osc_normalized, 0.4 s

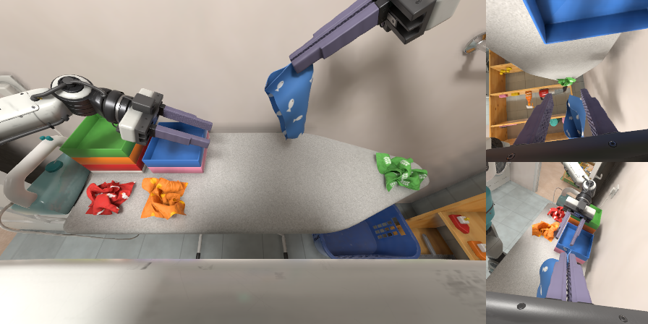R 447 -97 1215, -3 79 -61, 95 21 23, 3. L 440 96 1045, 1 -91 -41, 100 0 0, 50. Base. Head 0 55. Camera 142 0 1344, 57 0 -82, 0 -100 0

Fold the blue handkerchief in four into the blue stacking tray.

[0.011, -0.007, 0.004, 0.094, 0.252, -0.206, 0.91, 0.000, 0.000, 0.000, 0.000, 0.000, 0.000, 0.21, 0.000, 0.000, 0.000, 0.000, 0.000]
